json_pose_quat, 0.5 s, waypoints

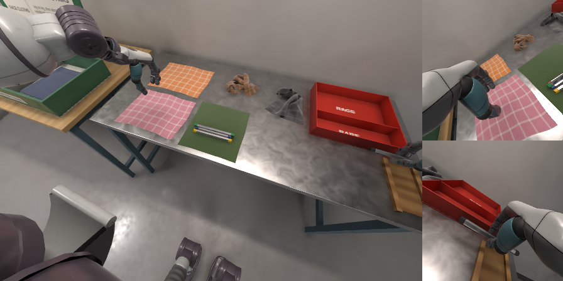R 718 -526 78, 33 1 -94, 94 5 33, 9, tips 21 42 153, 29 72 154, 5 72 154. L 567 467 193, -1 0 -100, -100 0 1, 50, tips 21 -23 153, 30 -93 155, 6 -93 154. Base. Head 24 57. Camera 197 28 584, 49 22 -84, 41 -91 0
{"right": {"position": [0.718, -0.526, 0.078], "rotation": [0.119, 0.677, 0.716, 0.122], "gripper": 0.009, "thumb": [0.021, 0.042, 0.153], "index": [0.029, 0.072, 0.154], "middle": [0.005, 0.072, 0.154]}, "left": {"position": [0.567, 0.467, 0.193], "rotation": [0.004, 0.707, -0.707, -0.001], "gripper": 0.050, "thumb": [0.021, -0.023, 0.153], "index": [0.030, -0.093, 0.155], "middle": [0.006, -0.093, 0.154]}, "base": [0.000, 0.000, 0.000], "head": [0.421, 1.001]}

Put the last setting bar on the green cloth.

{"right": {"position": [0.672, -0.343, 0.091], "rotation": [0.119, 0.678, 0.715, 0.122], "gripper": 0.000, "thumb": [0.023, 0.063, 0.146], "index": [0.029, 0.058, 0.149], "middle": [0.006, 0.063, 0.150]}, "left": {"index": [0.030, -0.094, 0.154]}, "head": [0.420, 1.001]}
